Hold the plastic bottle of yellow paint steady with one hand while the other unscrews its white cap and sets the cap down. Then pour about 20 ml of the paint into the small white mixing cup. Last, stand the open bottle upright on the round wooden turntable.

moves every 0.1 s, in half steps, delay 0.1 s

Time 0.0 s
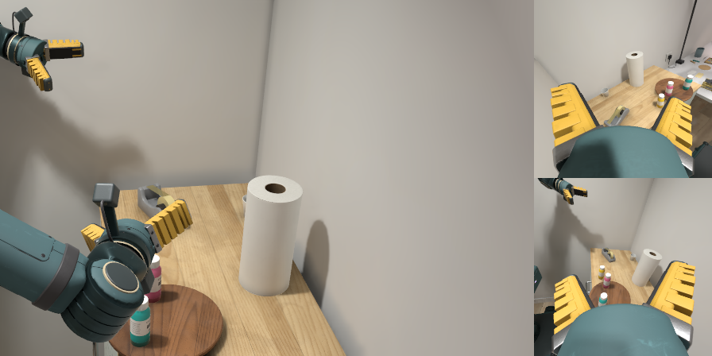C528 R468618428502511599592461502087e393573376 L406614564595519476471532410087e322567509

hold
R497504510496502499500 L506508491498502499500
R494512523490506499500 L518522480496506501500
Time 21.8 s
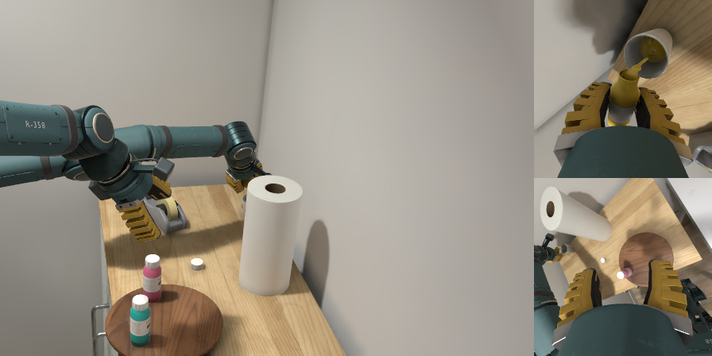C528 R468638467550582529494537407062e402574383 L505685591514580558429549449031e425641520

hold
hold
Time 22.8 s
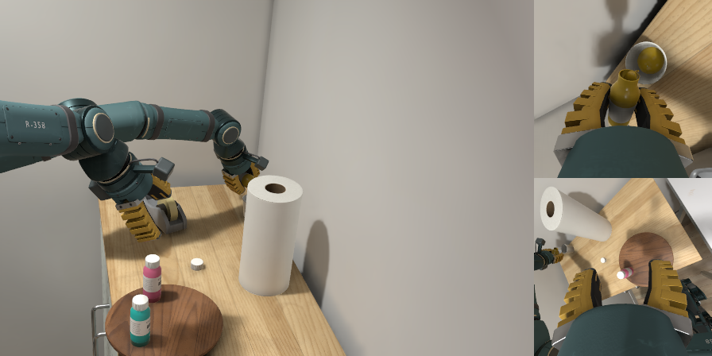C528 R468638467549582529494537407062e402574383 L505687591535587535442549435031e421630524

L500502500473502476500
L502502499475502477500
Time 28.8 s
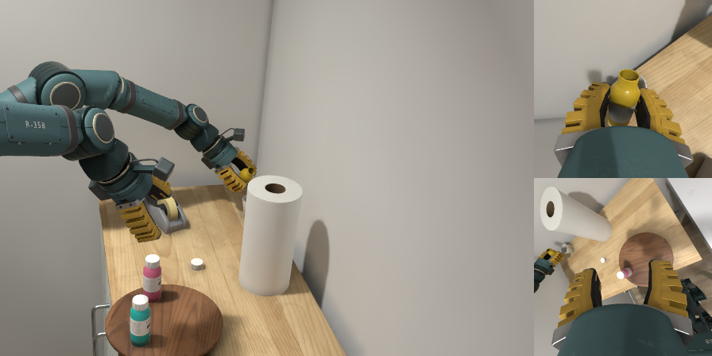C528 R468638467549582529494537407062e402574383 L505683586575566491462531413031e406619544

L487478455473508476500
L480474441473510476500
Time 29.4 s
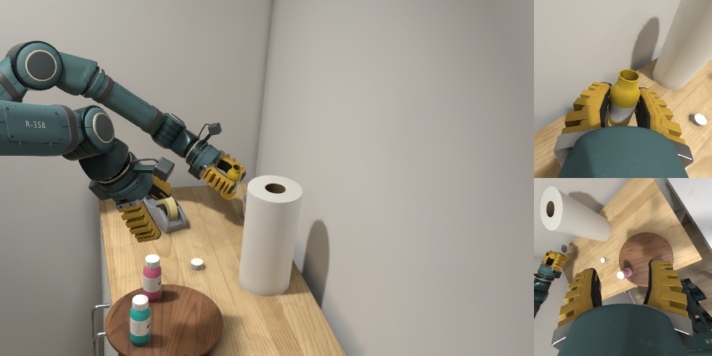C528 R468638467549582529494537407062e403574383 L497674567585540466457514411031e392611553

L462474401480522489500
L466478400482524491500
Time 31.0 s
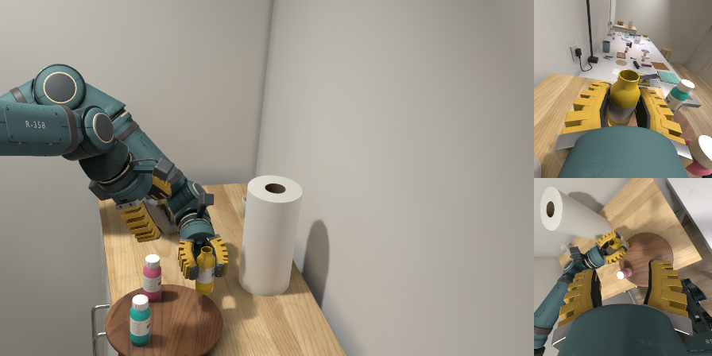C528 R468638467550582529494537407062e402574383 L490679483528517406404500471031e408618540

L512540462
L506534483
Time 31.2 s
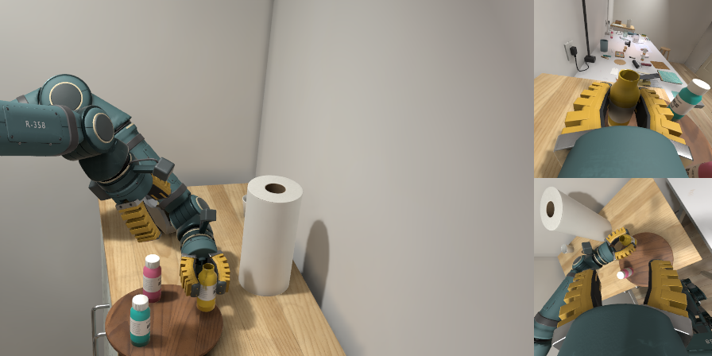C528 R468638467550582529494537407062e402574383 L491683477527517405404500472031e412622537

L502528494
L500520500
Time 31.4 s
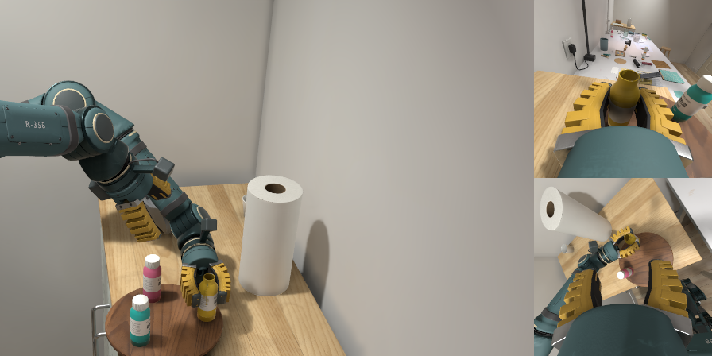C528 R468638467550582529494537407062e402574383 L492687476528517405404500472031e414625536

L500512500
L499504502
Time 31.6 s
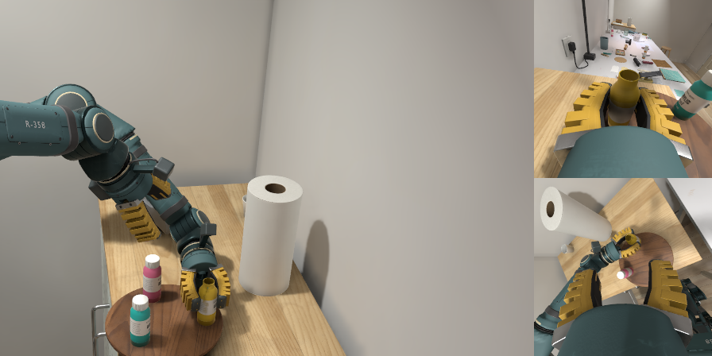C528 R468638467550582529494537407062e402574383 L492689476528517405404500472031e414627537

L499502502
hold
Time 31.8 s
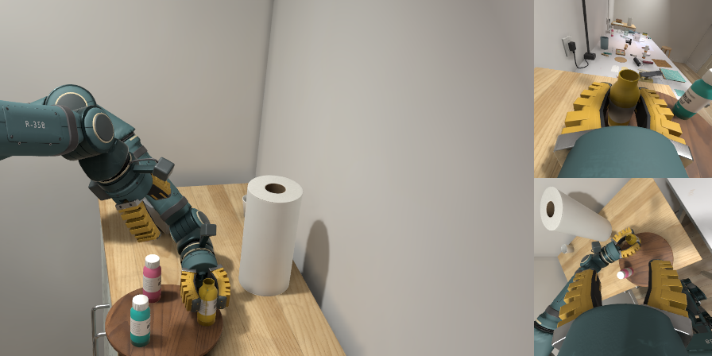C528 R468638467550582529494537407062e402574383 L492689476528517405404500472031e414627537

hold
hold
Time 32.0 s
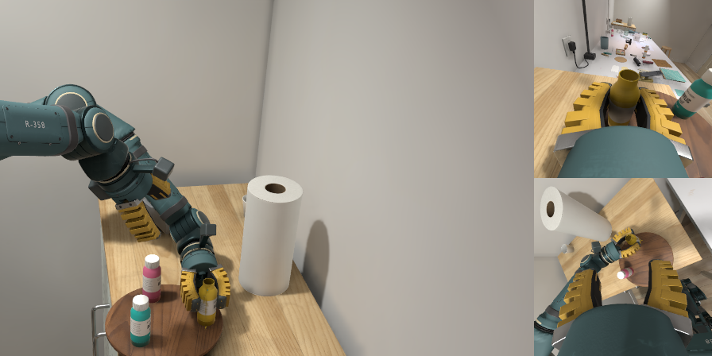C528 R468638467550582529494537407062e402574383 L492689476528517405404500472031e414627537

L500502500500500500517
hold
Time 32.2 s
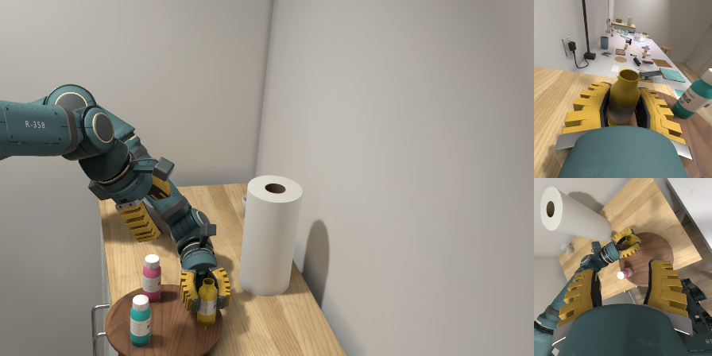C528 R468638467550582529494537407062e402574383 L492689476528517405404500472031e414627537

hold
hold
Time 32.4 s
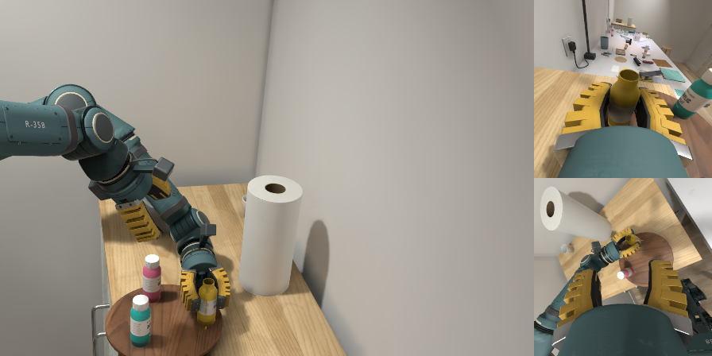C528 R468638467550582529494537407062e402574383 L492689476528517405404500472031e414627537

hold
hold
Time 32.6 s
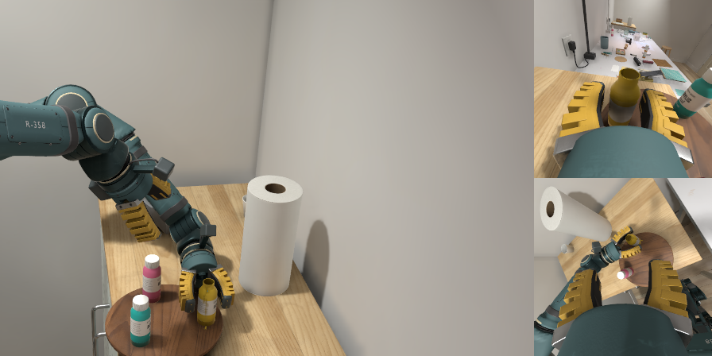C528 R468638467549582529494537407062e402574383 L492689476528517405404500472049e414627537

L498498506502500501500
L496496515
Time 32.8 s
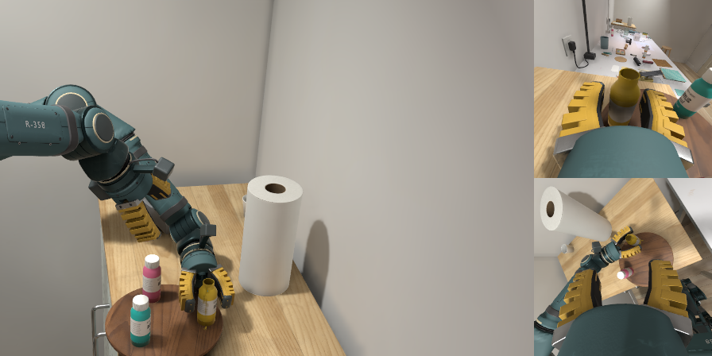C528 R468638467550582529494537407062e402574383 L492689476528517406404500472049e414627537

L489490534504500501500
L483482558508498502500
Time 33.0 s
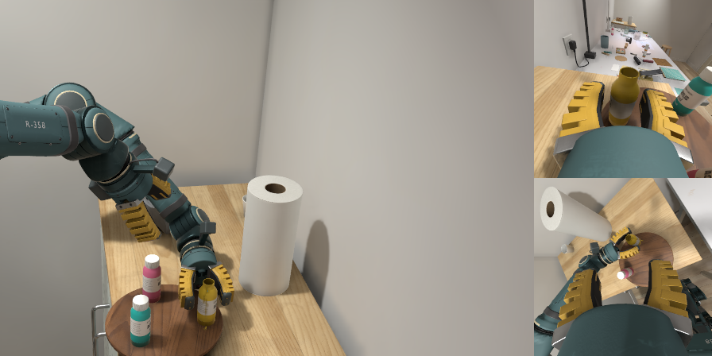C528 R468638467549582529494537407062e402574383 L491689478528518406404500472049e414626537

L480468569515494506500
L480454561523490508500
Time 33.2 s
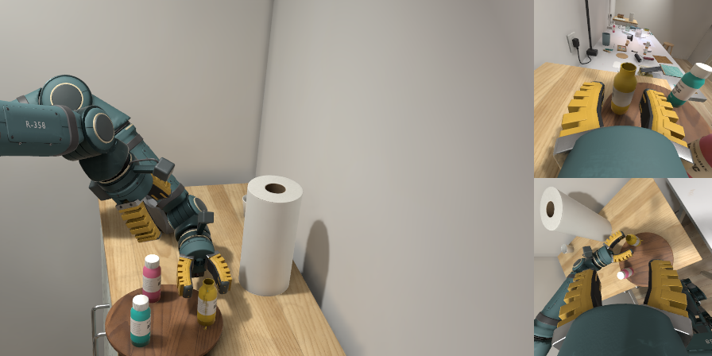C528 R468638467549582529494537407062e402574383 L489686485529522407404500470049e411623539

L485444548526484511500
L488442538528482511500
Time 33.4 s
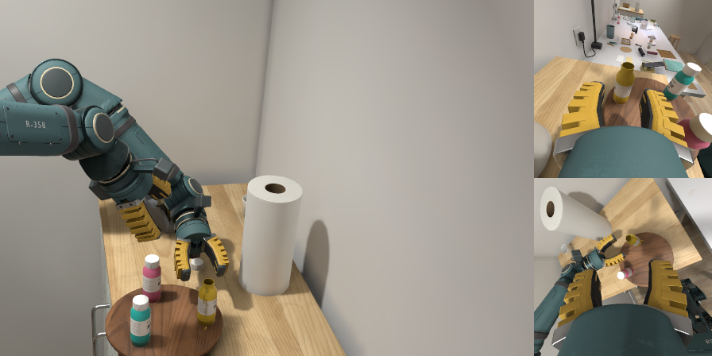C528 R468638467549582529494537407062e402574383 L487681491532531411406500466049e407615540

L490442532528482513520
L493442527528482513500
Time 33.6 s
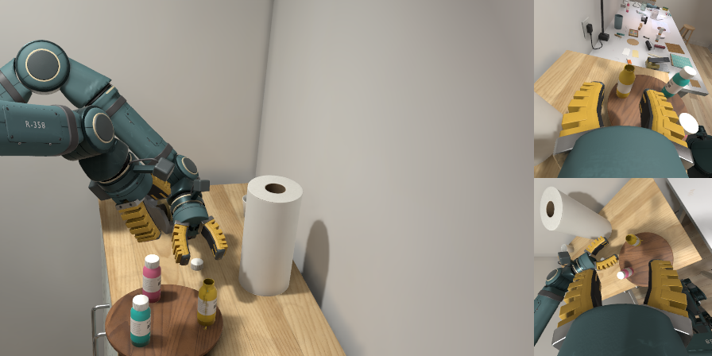C528 R468638467549582529494537407062e403574383 L486676494536539415408500461049e402606538

L494444523528482513500
L492446523527482515500
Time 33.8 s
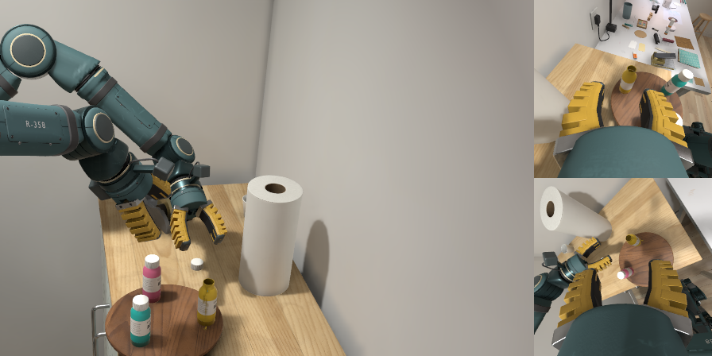C528 R468638467549582529494537407062e403574383 L486670498539549422411500455049e397598535

L494448523525482515500
L495454519521484514500
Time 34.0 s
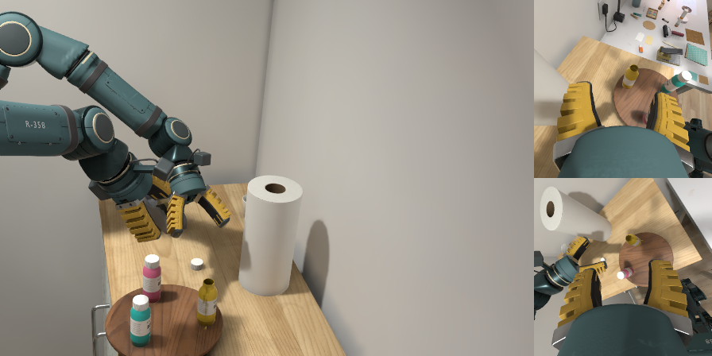C528 R468638467549582529494537407062e402574383 L485663501542561432415500448070e393591531

L496466514516488510500
L497478510511494507500
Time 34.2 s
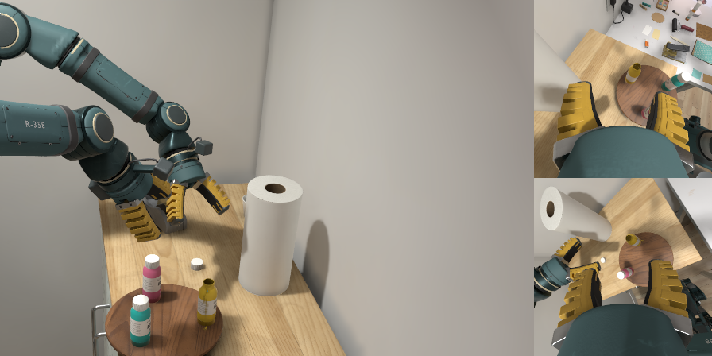C528 R468638467550582529494537407062e402574383 L484658503542567440418500443070e389586527

L498488506505496505500
L499496502501498502500
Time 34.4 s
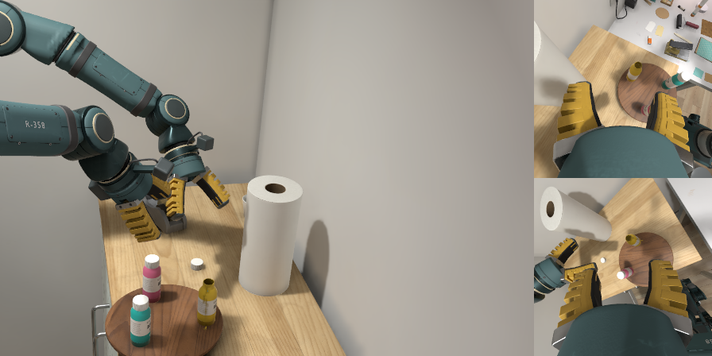C528 R468638467549582529494537407062e402574383 L484656504542570443419500441070e388584525

hold
hold
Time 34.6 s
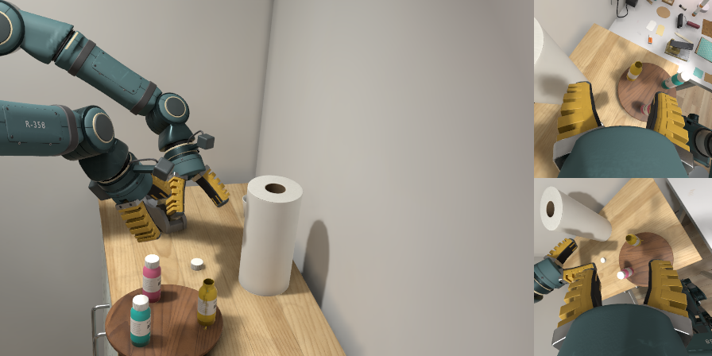C528 R468638467550582529494537407062e402574383 L484656504542571443420500441070e388584524

hold
hold
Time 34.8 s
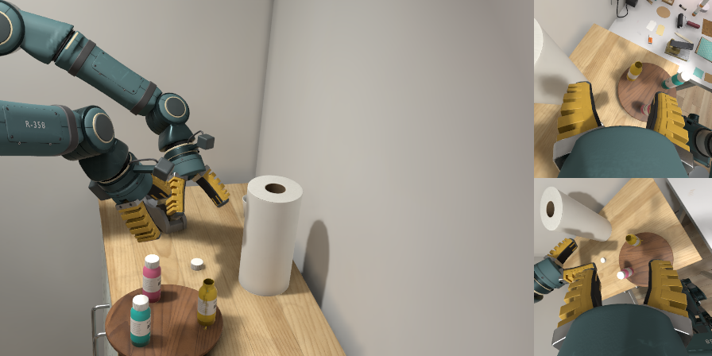C528 R468638467549582529494537407062e402574383 L484656504542571443419500441070e388584524

hold
hold
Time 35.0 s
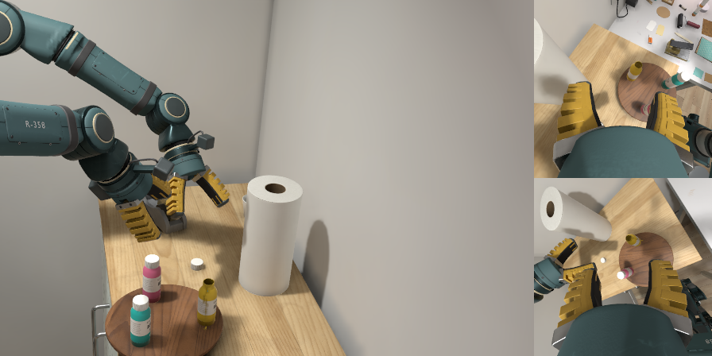C528 R468638467550582529494537407062e402574383 L484656504542571443419500441070e388584524

hold
hold
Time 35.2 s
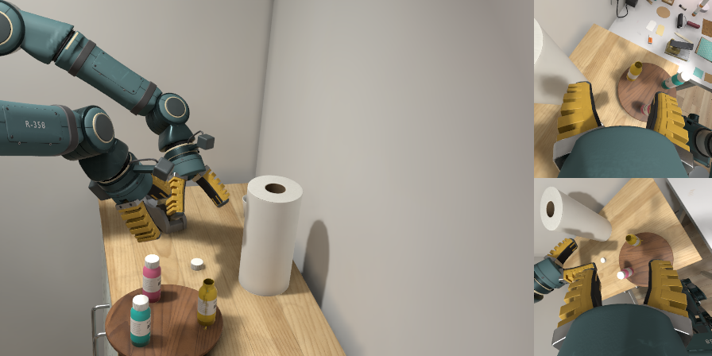C528 R468638467550582529494537407062e402574383 L484656504542571443419500441070e388584524

hold
hold
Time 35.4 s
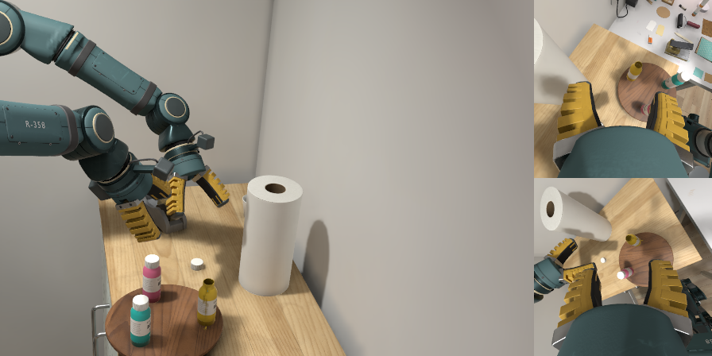C528 R468638467550582529494537407062e402574383 L484656504542571443419500441070e388584524

hold
hold
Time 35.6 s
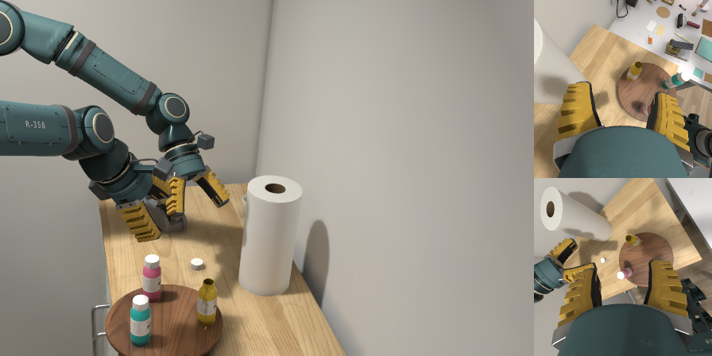C528 R468638467550582529494537407062e402574383 L484656504542571443419500441070e388584524

hold
hold
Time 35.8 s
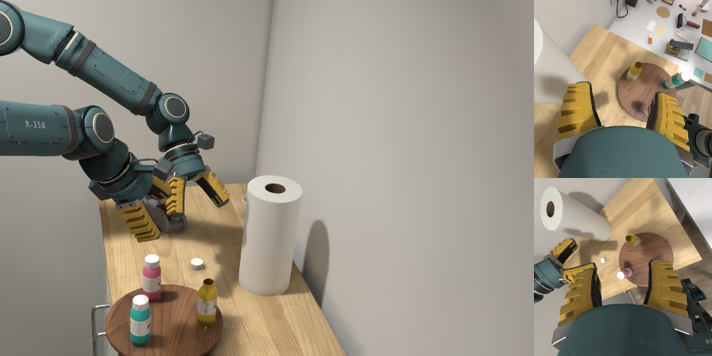C528 R468638467550582529494537407062e402574383 L484656504542571443419500441070e388584524

done
